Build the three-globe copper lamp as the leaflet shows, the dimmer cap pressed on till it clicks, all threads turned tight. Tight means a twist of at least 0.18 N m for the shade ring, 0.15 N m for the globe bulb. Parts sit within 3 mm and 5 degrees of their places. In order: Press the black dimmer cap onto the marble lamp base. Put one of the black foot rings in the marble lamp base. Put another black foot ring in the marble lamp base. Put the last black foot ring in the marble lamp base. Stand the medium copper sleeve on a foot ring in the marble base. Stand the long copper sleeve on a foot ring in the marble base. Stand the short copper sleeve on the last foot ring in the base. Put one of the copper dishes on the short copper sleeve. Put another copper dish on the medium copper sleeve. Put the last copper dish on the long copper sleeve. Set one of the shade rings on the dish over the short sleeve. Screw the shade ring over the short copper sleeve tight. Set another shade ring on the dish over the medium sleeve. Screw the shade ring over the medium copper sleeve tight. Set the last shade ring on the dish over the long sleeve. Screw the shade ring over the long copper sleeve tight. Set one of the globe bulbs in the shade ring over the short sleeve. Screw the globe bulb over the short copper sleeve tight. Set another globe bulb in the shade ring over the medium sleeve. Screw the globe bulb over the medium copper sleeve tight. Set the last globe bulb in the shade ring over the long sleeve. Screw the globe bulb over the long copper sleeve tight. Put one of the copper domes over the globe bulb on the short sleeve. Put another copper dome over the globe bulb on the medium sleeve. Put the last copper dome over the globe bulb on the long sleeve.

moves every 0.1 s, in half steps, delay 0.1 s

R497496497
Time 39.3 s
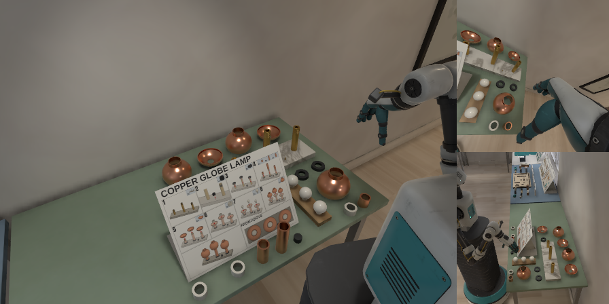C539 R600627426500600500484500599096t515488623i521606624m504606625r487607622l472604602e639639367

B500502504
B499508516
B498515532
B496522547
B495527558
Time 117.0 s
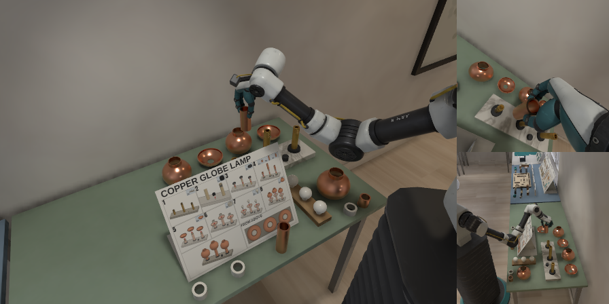C539 R512631465500600500455500589031t515523624i524568626m506568625r490542556l478542551e581628415

R612534571501556498500
R609536571501556498500
R608540573501556498500
R606540571500552500500
R606542571500552500500
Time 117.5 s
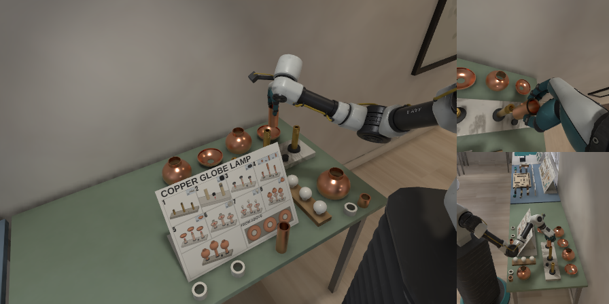C539 R538641483500600500501500600031t515523624i524568626m506568625r490542556l478542551e605626430

R604540572500550500500
R594536565500544500500
R580530554501538498500
R557522537501526498500
R537516525500518500500
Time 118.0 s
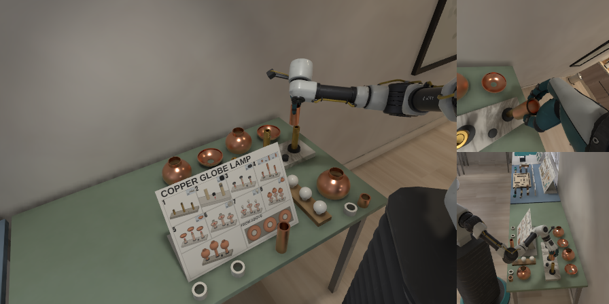C539 R561651500500600500537500593031t515523624i524568626m506568625r490542556l478542551e625613441

R517514510
R506514502500504500500
R502510497
R500502497
hold
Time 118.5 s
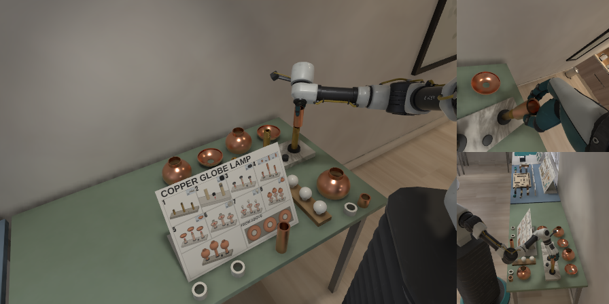C539 R564655502500600500543500591031t515523624i524568626m506568625r490542556l478542551e627612442

hold
hold
R499502494503500500500
R498508493506500502500
R498514493
R500514497
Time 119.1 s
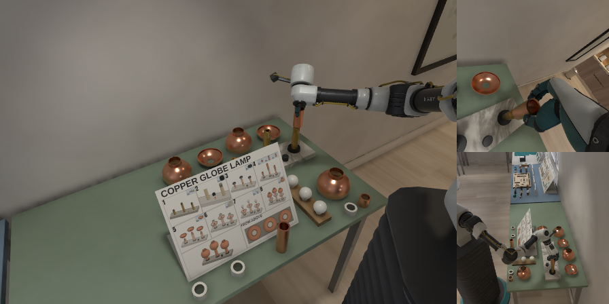C539 R564656502499600502542499591031t515523624i524568626m506568625r490542556l478542551e627613441

R500514497
R500510497
R500506497
hold
hold
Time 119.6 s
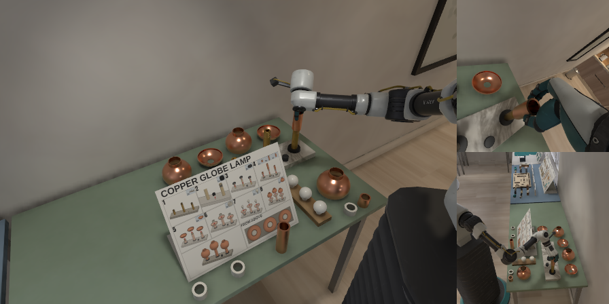C539 R564660502499600502542498591031t515523624i524568626m506568625r490542556l478542551e626616439

hold
R500506497
R500520497
R500542497
R501558498
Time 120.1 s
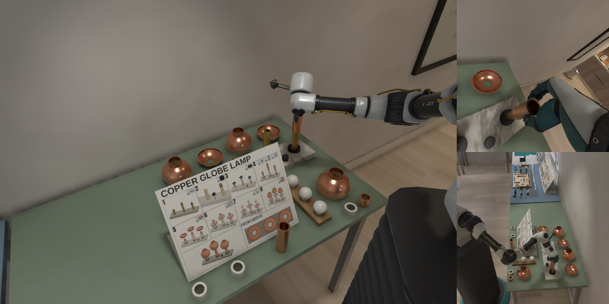C539 R564663502499600502542498591031t515523624i524568626m506568625r490542556l478542551e626618438

R500572497
R500574497
R500568497
R500556497
R500540497
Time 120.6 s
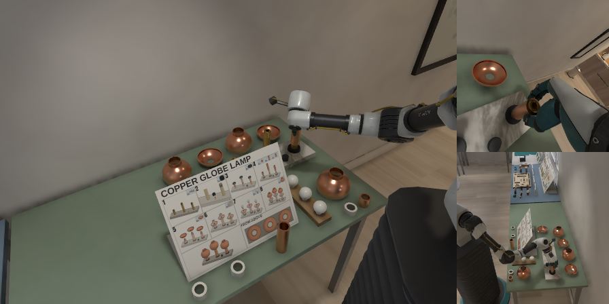C539 R564680502499600502542498591031t515523624i524568626m506568625r490542556l478542551e621628430

R500522497
R501508498
hold
hold
Rt501510498i499494498m500496499r500501500
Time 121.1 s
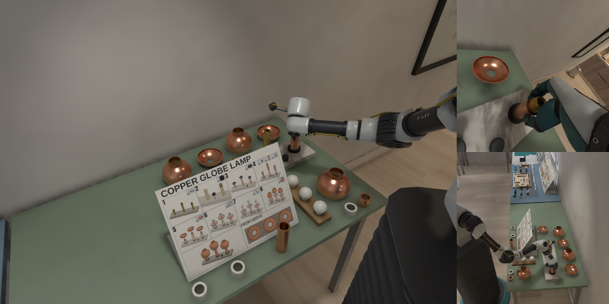C539 R564685502499600503542498591030t515523624i524568626m506568625r490542556l478542551e618630428

Rt500503500i500498500m500498500
Rt500499500i500501500m500501500r500499500
Rt500497500i500503500m500503500r500499500
Rt500495500i500505500m500505500
Rt500494500i500508500m500507500r500500503l501498502
Rt500498500i500506500m500505500r500499504l501497503
Ri500503500r500499507l500499504
Rl500499503
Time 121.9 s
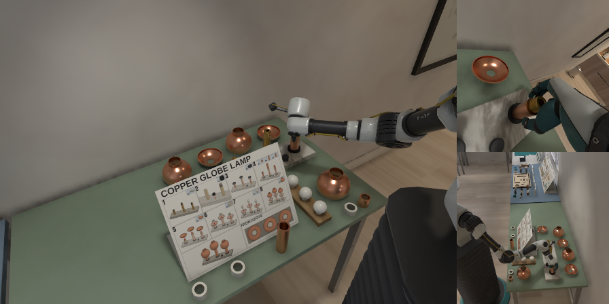C539 R564685502499600502542498591045t515516625i524577626m506576625r490541559l479540553e619630428

Ri500499500r500500504
R500492497r500500502l500500502
R500482497r500500502l501500502
R500468497
R500444497l501500502
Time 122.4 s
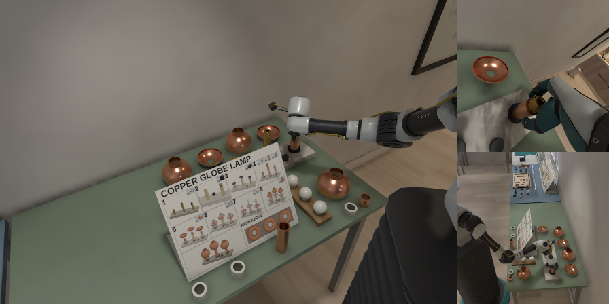C539 R564684502499600503542498591044t515517625i524576626m506577625r490540565l478539557e619630428

R500426497t500496500i500504500m500504500
R499426494
R501442486498498499500l500500501
R501458461498492499500
R501470431500486500500
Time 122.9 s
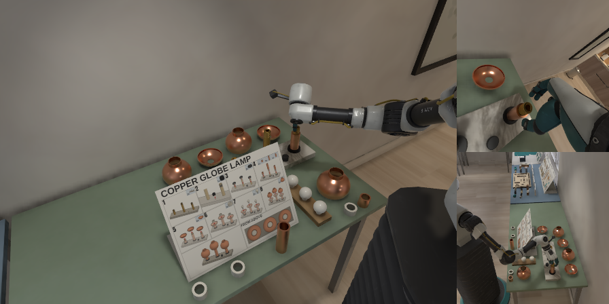C539 R564670501499600503542498591051t515514625i524580626m506580625r490540566l479539559e624623434

R502484397500478500500
R501494371498472499500
R500504358498466499500
R497508356498462499500
R494512354497456500500
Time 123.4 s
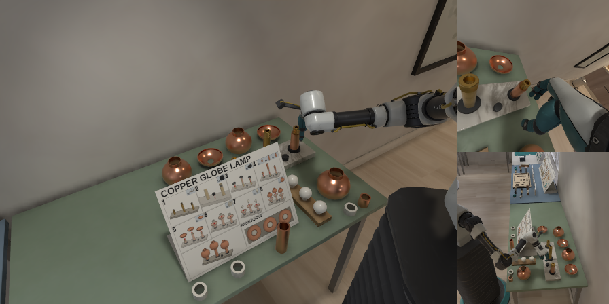C539 R564667477499600503524498597052t515513625i524580626m506581625r490540566l479539559e639619435

R491514354497450500500
R489516357498440499500
R486516360498432499500
R481514374498424499500
R478512389498420499500
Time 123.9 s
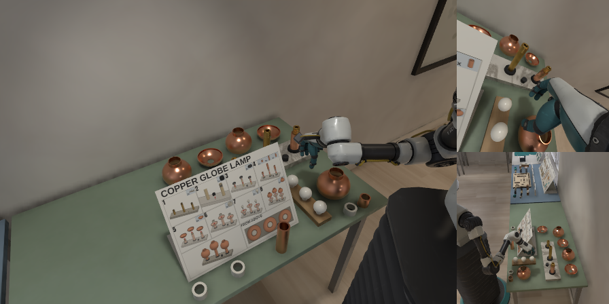C539 R563671442499600501479499598052t515513625i524580626m506581625r490540566l479539559e647639409

R475508409500418500500
R474506424499418502500
R473504435497416500500
R471504441498416499500
R468502446498416499500
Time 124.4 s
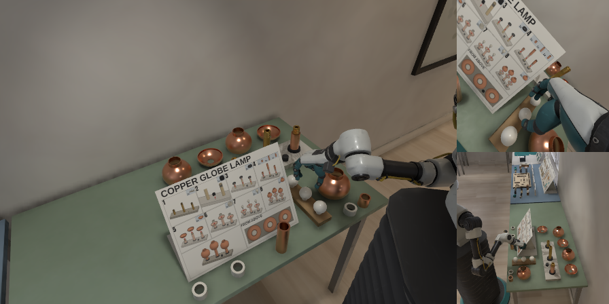C539 R557673420499600500422499562052t515513625i524580626m506581625r490540566l479539559e655642395

R465500447497418500500
R464498448497416500500
R461498449500416500500
R458498446500416500500
R455498439498418499500
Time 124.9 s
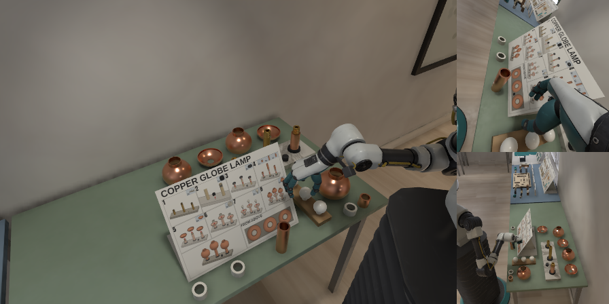C539 R550673408500600500400500496052t515513625i524580626m506581625r490540566l479539559e652638406

R453498433498418499500
R451498429498418499500
R452500430498424499500
R456502435498432499500
R465504447498448499500
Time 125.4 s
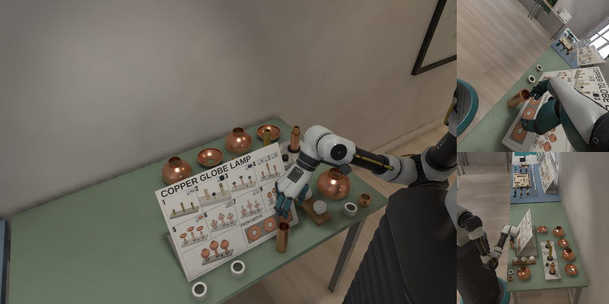C539 R539673392500600501425500434052t515513625i524580626m506581625r490540566l479539559e629649397

R476508462500466500500
R488514479500482500500
R497520490
R501512498
hold
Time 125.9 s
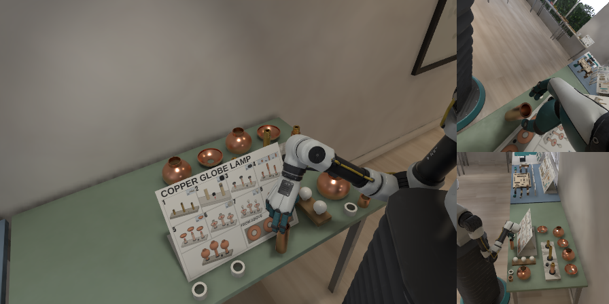C539 R534677384500600500446500416052t515513625i524580626m506581625r490540566l479539559e616652385

hold
R500498497
hold
hold
R498498499
R497500498
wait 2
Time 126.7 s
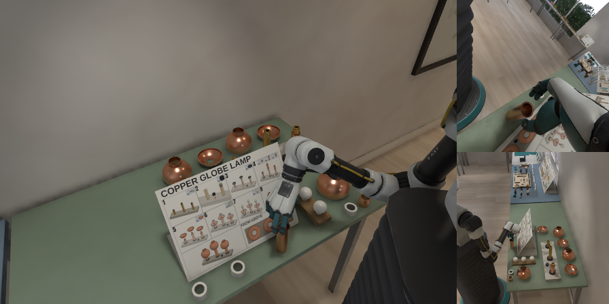C539 R534678384500600500446500416052t515513625i524580626m506581625r490540566l479539559e616652385

hold
R498512499
R497526500
R500536500
R500532500t500506500i500494500m500495500
R500522497
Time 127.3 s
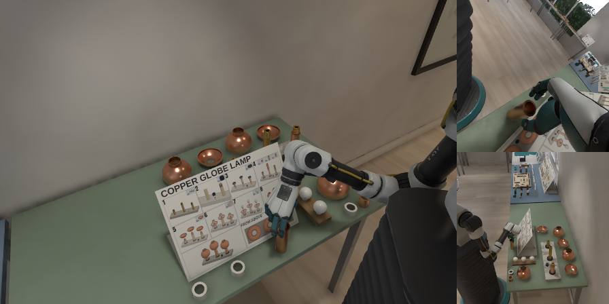C539 R533682384500600500446500416052t515513625i524580626m506581625r490540566l479539559e617653384

R500510497i500494500m500495500
Rt500504500i500493500m500495500
Rt500504500i500493500m500495500
Rt500504500i500493500m500495500
Rt500505500i500498500m500495500
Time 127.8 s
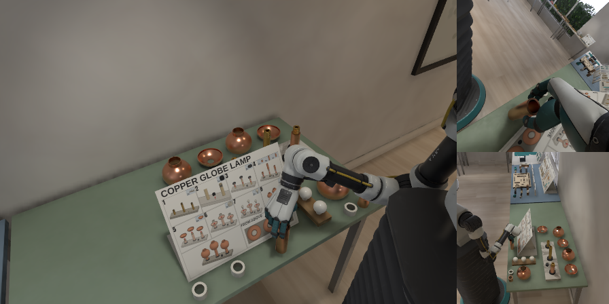C539 R533685384500600500446500416035t515521625i524570626m506572625r490540566l479539559e617653383

Rt500500499m500495500
Rt500502499i499496499m500499500
Rt500507499i499493499m500498499l500500499
Rt501514498i499492498m500497498r500500497l500500497
R500498497t501516497i499492498m500495498l501500497
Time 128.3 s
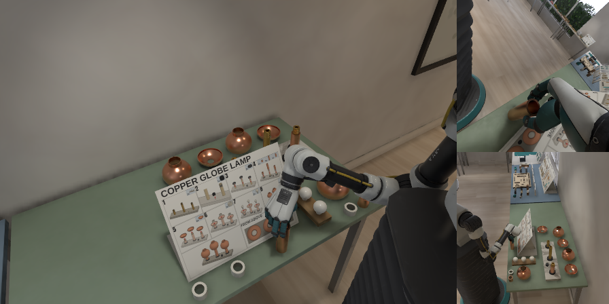C539 R533685384500600500446500416033t515520624i524568626m506569625r490540566l479539559e617653383

R500492497i499492498r500500497
R500478497i499491498m500494498r500500497l501501498
R499450502t502515497l501501498
R498420506501502498500r500500497l500500498
R497392520501506498500r500500497l500500498
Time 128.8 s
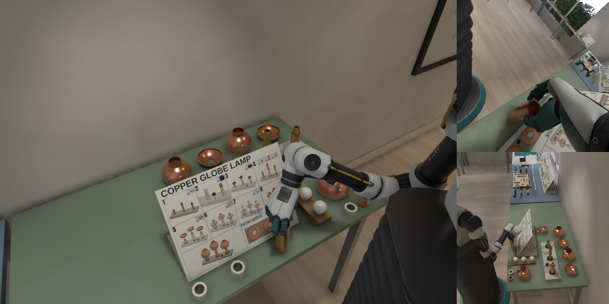C539 R534682385500600500446500416030t515522624i524566626m506569625r490540561l479540555e617653384

R496374542500510500500
R495370561500512500500r500501497l500501498
R492368568500512500500
R490366567500510500500
R488362560500510500500r500501499l500501499
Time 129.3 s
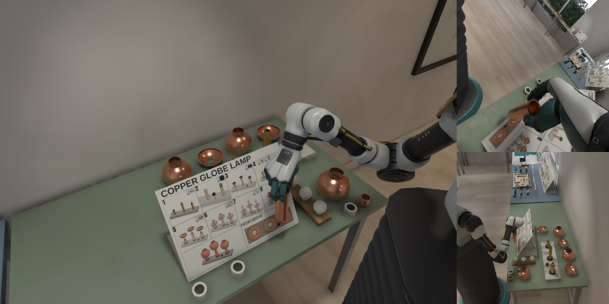C539 R533653396500600501439501420030t515522624i524566626m506569625r490541557l479541552e614642412

R488366560500510500500
R488370570500510500500
R491384590498514499500r499501499
R492402608498518499500
R496426624500522500500
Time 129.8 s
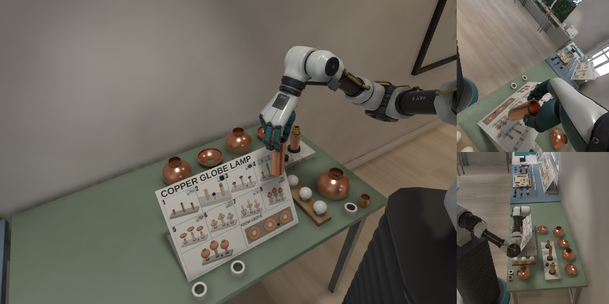C539 R530622414501600501433501426030t515522624i524566626m506569625r490542556l478541551e613611442

R497450635500524503500
R498470643502526501500
R500486644500526500500
R500502644500526500500
R501518643502526501500
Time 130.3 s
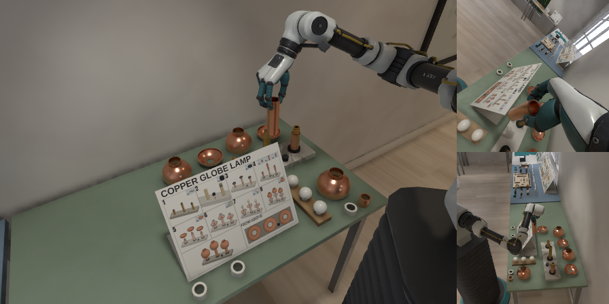C539 R529611447500600500419500441030t515522624i524566626m506569625r490542556l478542551e620590450

R501538633503526500500
R502556618503522500500
R502572591501518498500
R502582561501512498500
R502576531503506500500
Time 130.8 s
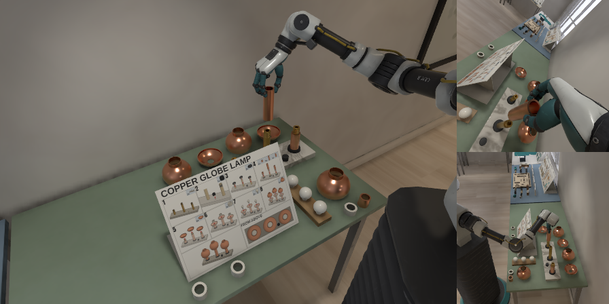C539 R530621479500600499409500459030t515522624i524566626m506569625r490542556l478542551e614596449

R503560510503502500500
R501532498
R501512496
hold
hold
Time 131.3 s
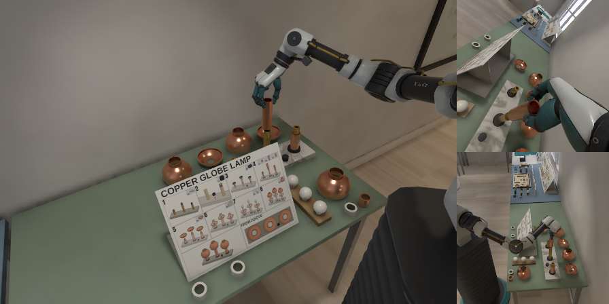C539 R530634484500600500408500462030t515522624i524566626m506569625r490542556l478542551e612601447

hold
hold
R502494494
R503494492
hold
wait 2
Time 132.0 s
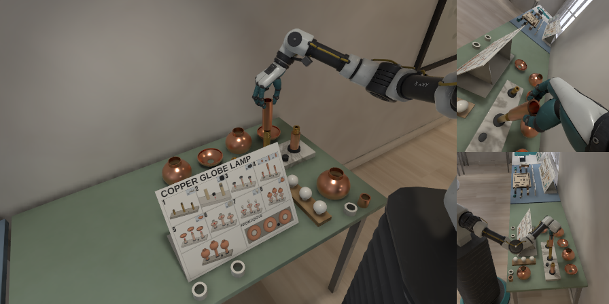C539 R530634483500600500408500461030t515522624i524566626m506569625r490542556l478542551e613601447

R504504498502500501500
R507512498503500502500
R507518498
R504516498
R502516497
R501512496
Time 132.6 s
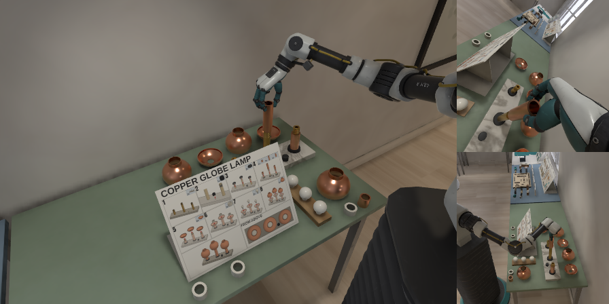C539 R531638484499600502408500461030t515522624i524566626m506569625r490542556l478542551e615601447

R501506496
Rt503514497r500501500
hold
hold
R502508497
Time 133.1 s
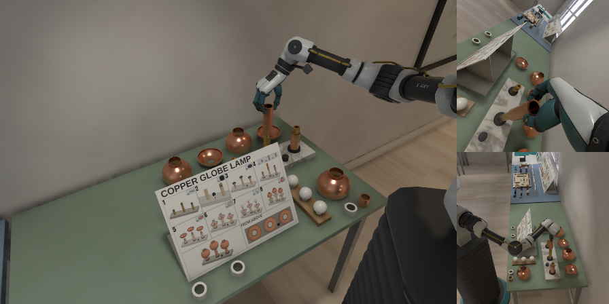C539 R531640483499600502408500461030t516522624i524566626m506569625r490543556l478542551e616602447

R501522498
R501546498
R501564498
R501576496
R501576496
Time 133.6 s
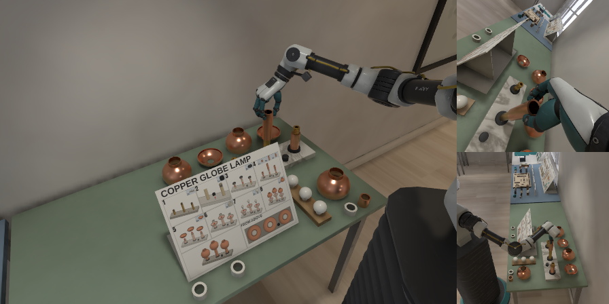C539 R531649484499600501408500461030t517522624i524566626m506568625r490543556l478542551e615606445

R501576496t500515497i499493498
R502576497502500501500
R502570497
R501562498
R500544497
